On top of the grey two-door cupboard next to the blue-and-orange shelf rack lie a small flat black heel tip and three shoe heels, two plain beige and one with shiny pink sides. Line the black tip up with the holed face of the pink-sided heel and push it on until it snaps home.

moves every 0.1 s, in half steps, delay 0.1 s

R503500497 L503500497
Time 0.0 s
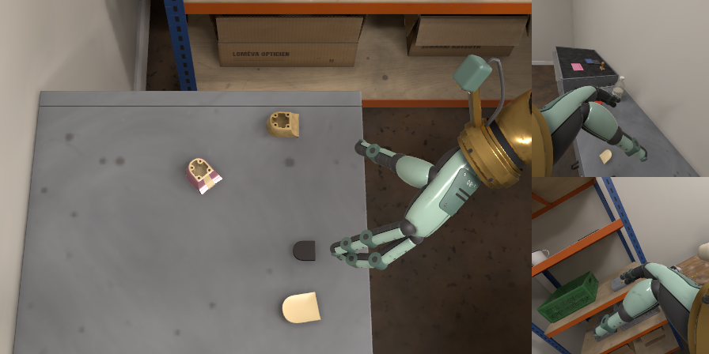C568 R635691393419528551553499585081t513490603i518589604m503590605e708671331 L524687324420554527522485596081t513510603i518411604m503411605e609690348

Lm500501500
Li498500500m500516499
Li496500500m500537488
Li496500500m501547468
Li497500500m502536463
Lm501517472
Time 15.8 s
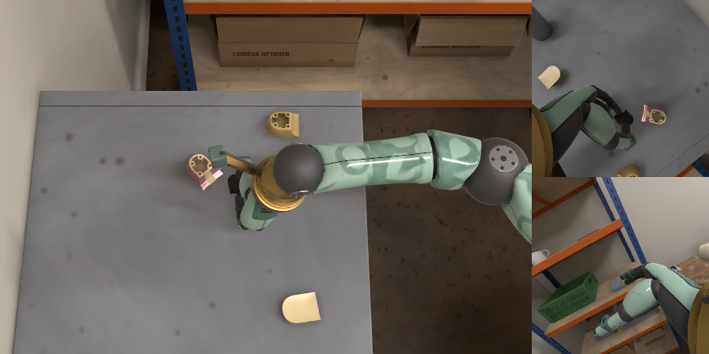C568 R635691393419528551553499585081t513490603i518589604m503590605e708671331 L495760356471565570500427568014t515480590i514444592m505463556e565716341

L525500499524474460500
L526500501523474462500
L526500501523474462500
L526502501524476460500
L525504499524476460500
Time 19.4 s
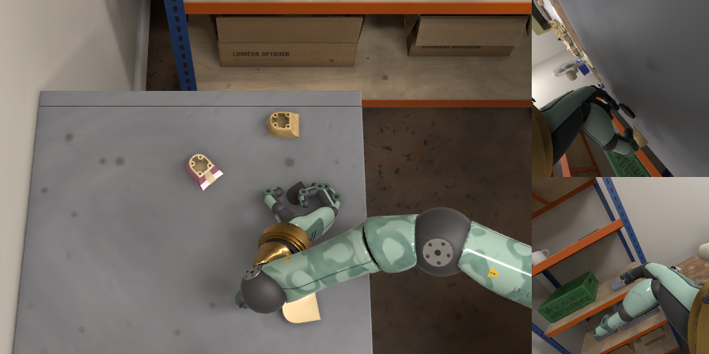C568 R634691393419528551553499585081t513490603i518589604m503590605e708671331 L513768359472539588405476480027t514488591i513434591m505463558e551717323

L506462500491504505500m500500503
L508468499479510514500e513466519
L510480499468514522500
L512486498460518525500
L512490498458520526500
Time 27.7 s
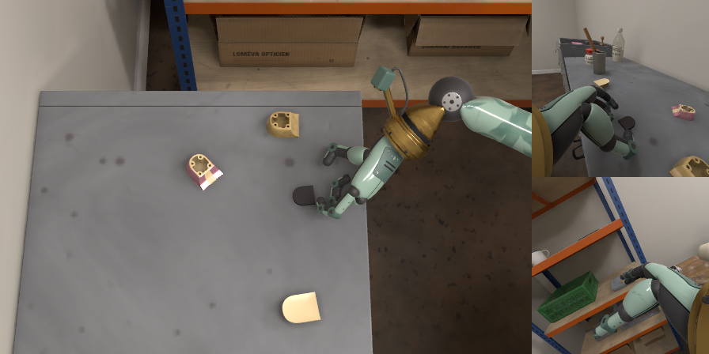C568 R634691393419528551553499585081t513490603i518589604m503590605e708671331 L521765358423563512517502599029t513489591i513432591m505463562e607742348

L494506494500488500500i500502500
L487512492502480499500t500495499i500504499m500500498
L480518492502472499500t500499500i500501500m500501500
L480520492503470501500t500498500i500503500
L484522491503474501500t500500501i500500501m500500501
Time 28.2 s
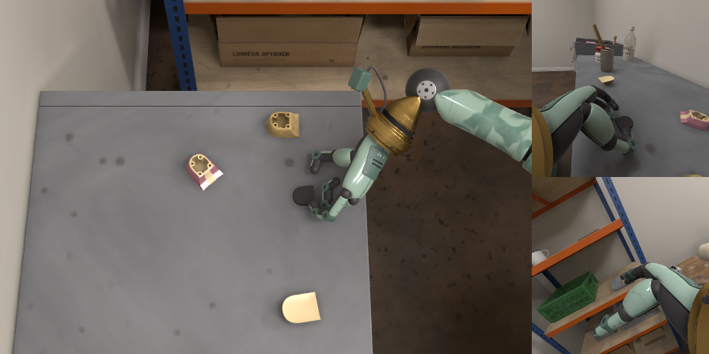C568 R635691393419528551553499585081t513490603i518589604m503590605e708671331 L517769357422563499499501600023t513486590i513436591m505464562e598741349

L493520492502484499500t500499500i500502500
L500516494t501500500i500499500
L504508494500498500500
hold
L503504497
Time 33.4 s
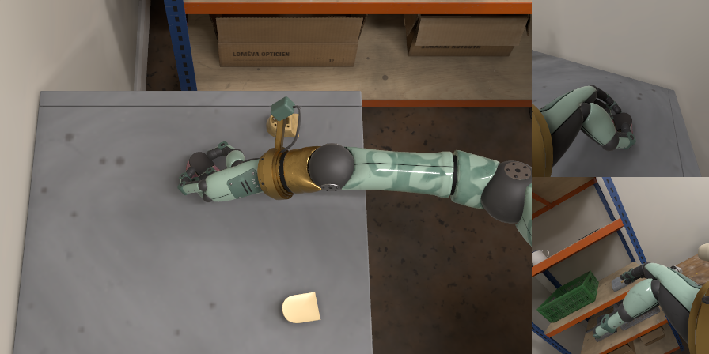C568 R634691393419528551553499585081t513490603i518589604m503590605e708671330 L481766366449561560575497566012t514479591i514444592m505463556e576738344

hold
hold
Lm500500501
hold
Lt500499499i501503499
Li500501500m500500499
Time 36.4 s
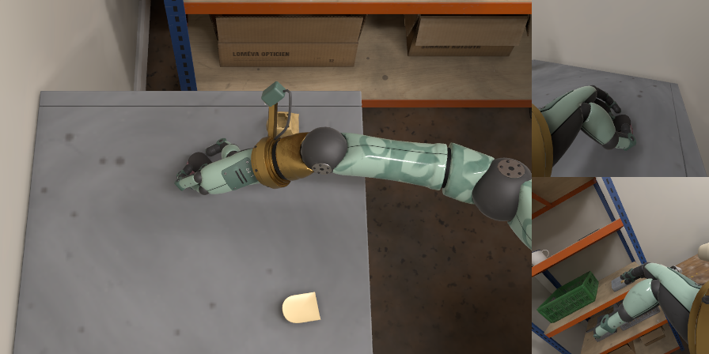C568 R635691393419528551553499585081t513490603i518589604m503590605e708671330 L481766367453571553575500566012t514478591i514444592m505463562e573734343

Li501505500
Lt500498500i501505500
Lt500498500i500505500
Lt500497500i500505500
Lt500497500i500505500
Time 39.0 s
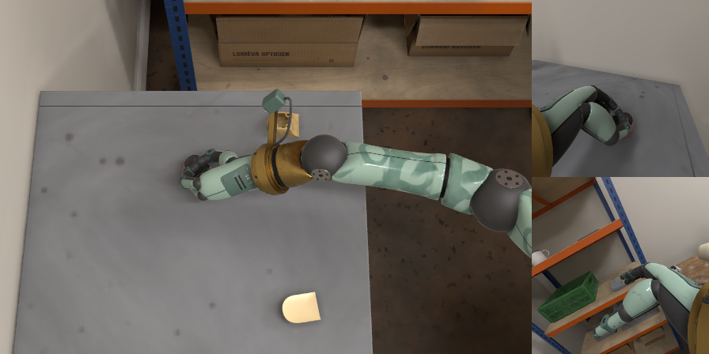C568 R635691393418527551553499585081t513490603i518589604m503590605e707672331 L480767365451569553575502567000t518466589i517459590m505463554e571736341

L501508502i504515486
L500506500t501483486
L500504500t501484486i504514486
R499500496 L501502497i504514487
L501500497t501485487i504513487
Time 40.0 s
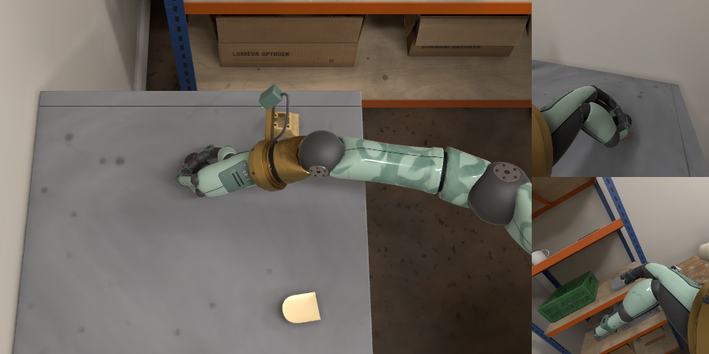C568 R634691393419528551553499585081t513490603i518589604m503590605e708671330 L479766366452570553575501567000t516470588i516451589m505463555e572735343

L504490494t498515501i498485501m500500505
L503494497i499496500m500500503
L503496497t500501500
Lt500499500i500502500
hold
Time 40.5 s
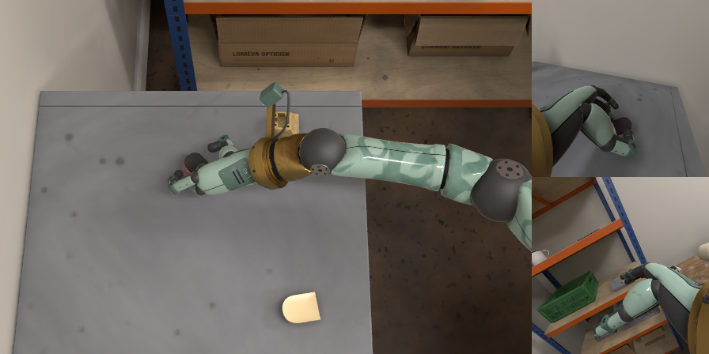C568 R634691393419528551553499585081t513490603i518589604m503590605e708671330 L479765366452569553575501566029t514489590i513432592m505463562e572734343

Li500502500
L505498496503500501500t500499500
L505498496506500504500t500499500
L505500496510500509500
L506504498515500512500t500499500i500501500
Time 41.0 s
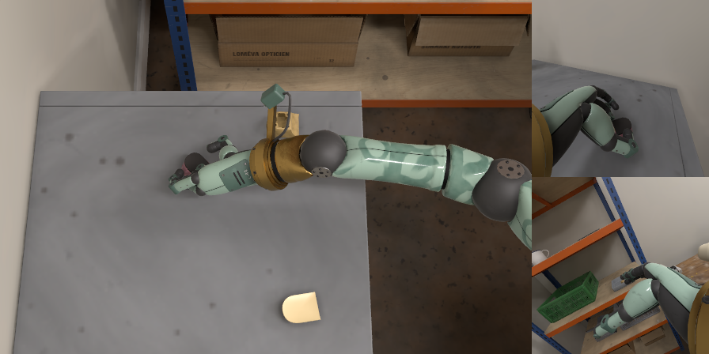C568 R634691393419528551553499585081t513490603i518589604m503590605e708671330 L479765366449566556575501567026t513487590i513434592m505463562e574735343

L508508497515500512500t500499500
L507514495508500506500t500499500
L504516494
hold
hold
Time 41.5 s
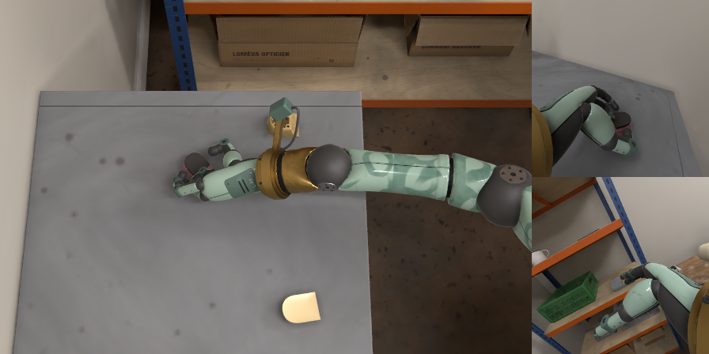C568 R634691393419528551553499585081t513490603i518589604m503590605e708671330 L480768367446559560575500567025t513487590i513435592m505463562e575738343

L504498494
hold
Lt500496500i500505500
hold
Li501505500
Li501505500
Lt501498500i501505500
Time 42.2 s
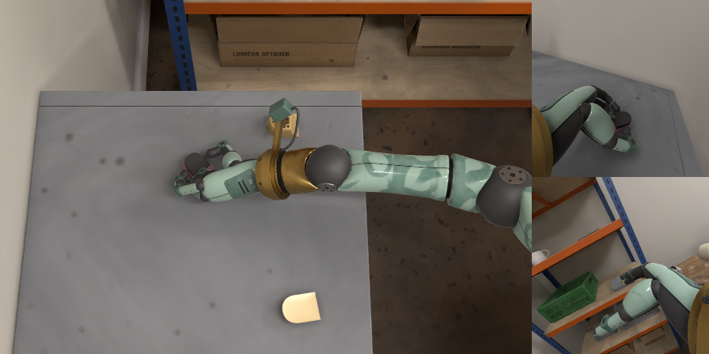C568 R634691393419528551553499585081t513490603i518589604m503590605e708671330 L480768367446559560575500567019t513483590i514439592m505463562e575738343

Li501505500
Lt501497500i501505500
Lt500496500i500505500
Lt500499500i500502499
Lt500497499i500503498m500500498
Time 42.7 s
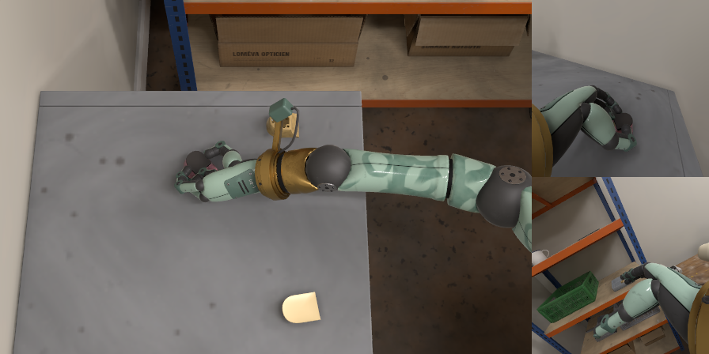C568 R634691393419528551553499585081t513490603i518589604m503590605e708671330 L480768367446559560575500567014t514481591i515446592m505463562e575738343

Lt500495498i501505497m500500497
hold
L502498495t500494498i501508497m500500497
L502496495m500500497
L502492495
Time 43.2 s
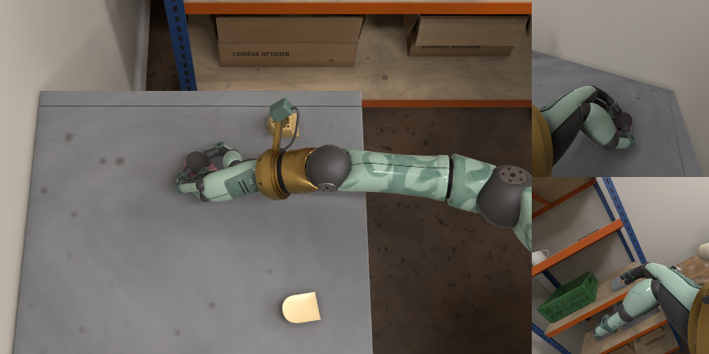C568 R634691393419528551553499585081t513490603i518589604m503590605e708671330 L480768367446559560575500567013t514479591i514445592m505463558e575738343

L502490495501500502500
L504492494m500500497
L507494495
hold
Lm500499498
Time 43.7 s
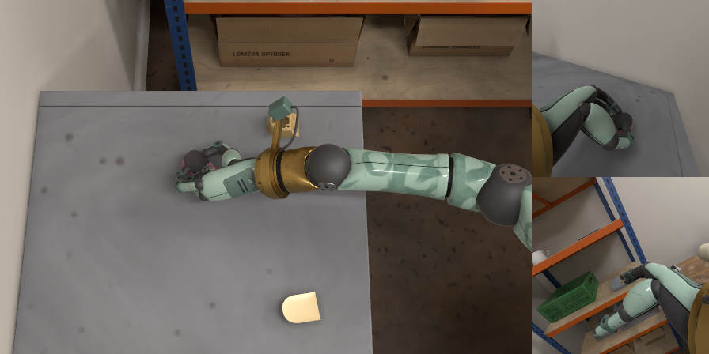C568 R634691393419528551553499585081t513490603i518589604m503590605e708671330 L480766367446559560575500567012t514479591i514445592m505463555e575738343

hold
hold
L502502495
L504504494
L504504494
L504502494
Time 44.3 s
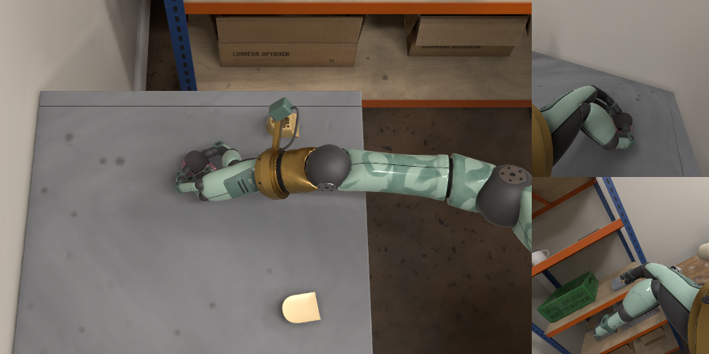C568 R634691393419528551553499585081t513490603i518589604m503590605e708671330 L479767367446559560575500567013t514479591i514445592m505462553e575738343

L504500494
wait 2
Li501507497
Lt500497499i501504499
Lt500501500i500499500
Lt500502500i500498500
Lt499503500i499497500
Lt499504501i499496500
Lt499508500i499491499m500501503
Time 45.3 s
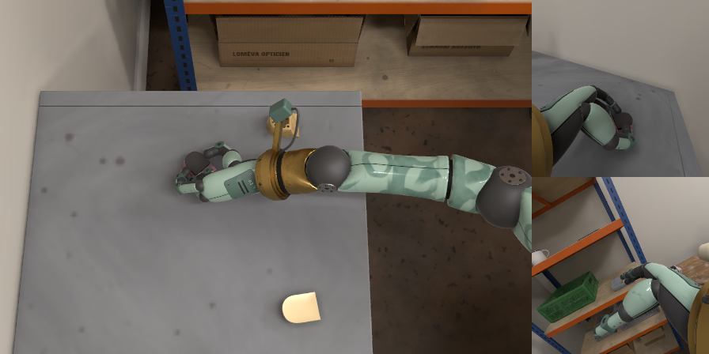C568 R634691393419528551553499585081t513490603i518589604m503590605e708671331 L479768367446559560575500567016t515481591i514443592m505462553e575739342

Lt498507499i499490499m500501506
Lm500501506
Lt500502499m500500505
Li500499500m500500504
L504492494
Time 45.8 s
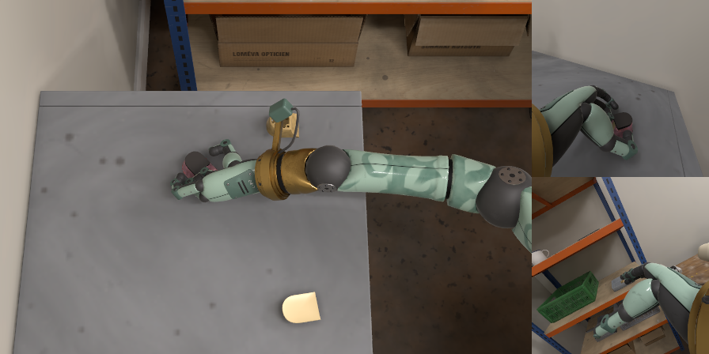C568 R634691393419528551553499585081t513490603i518589604m503590605e708671330 L480768367446559560575500567029t513489591i513432592m505463560e575739343

L504484494
L506470494m500500501
L507456491
L515444484
L525436474
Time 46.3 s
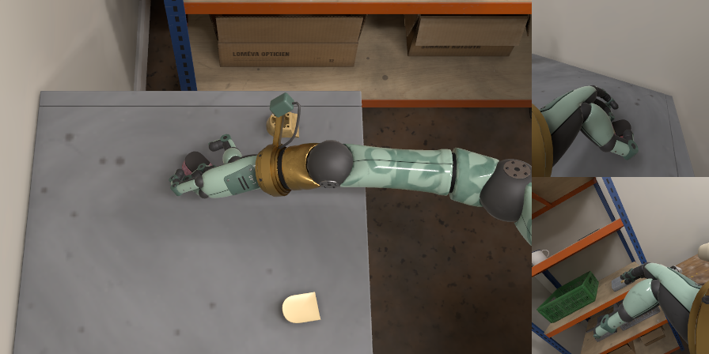C568 R634691393419528551553499585081t513490603i518589604m503590605e708671330 L480760366446559560575500567029t513489591i513432592m505464562e577735345

L529436468
L525446470
L519460476
L513474483
L507486489
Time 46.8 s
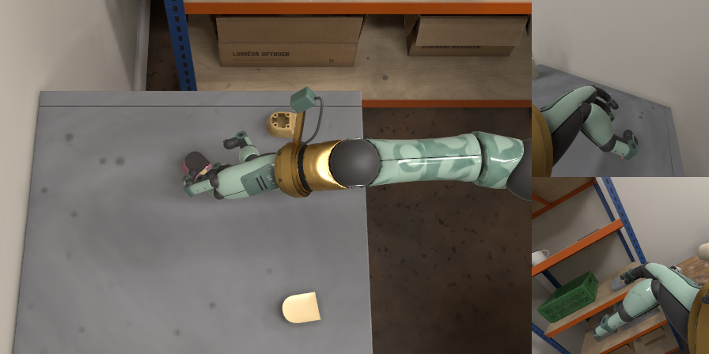C568 R635691393419528551553499585081t513490603i518589604m503590605e708671330 L486747360446559560575500566029t513489591i513432592m505464562e582731349

L504494494
hold
hold
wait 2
L501500497
hold
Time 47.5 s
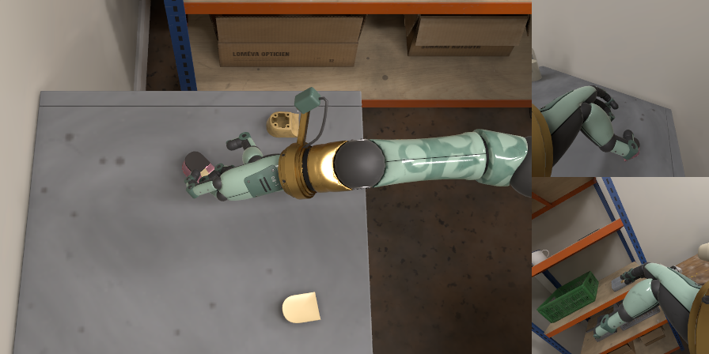C568 R634691393419528551553499585081t513490603i518589604m503590605e708671330 L486745359446559560575500567029t513489591i513432592m505464562e582731349

hold
hold
hold
hold
hold
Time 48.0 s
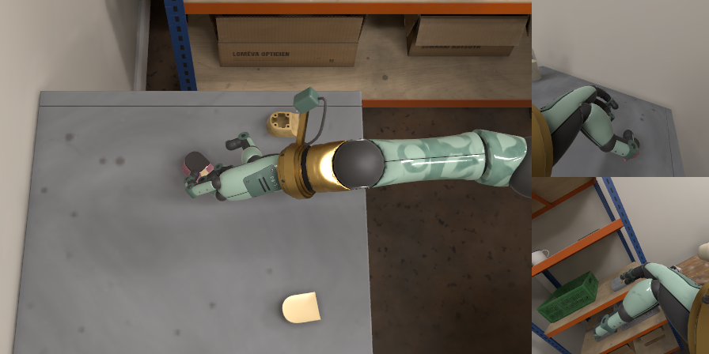C568 R634691393419528551553499585081t513490603i518589604m503590605e708671330 L486745359446559560575500567029t513489591i513432592m505464562e582731349

hold
hold
hold
hold
hold
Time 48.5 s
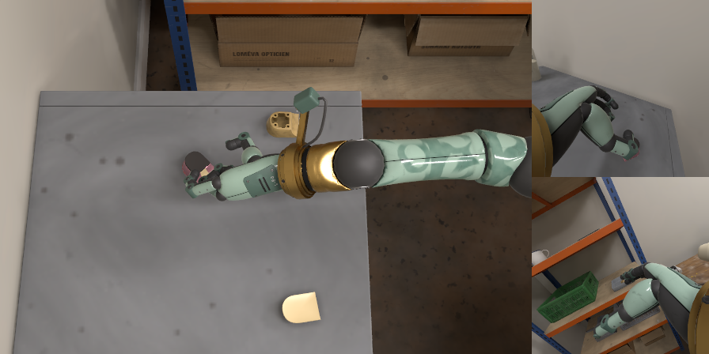C568 R634691393419528551553499585081t513490603i518589604m503590605e708671330 L486745359446559560575500567029t513489591i513432592m505464562e582731349

done
